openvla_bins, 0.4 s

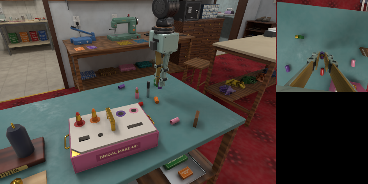R 114 -57 834, 1 86 51, 44 46 -77, 19. Camera 478, 0 -86 -50

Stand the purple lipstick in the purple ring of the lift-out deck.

83 145 72 128 131 132 17
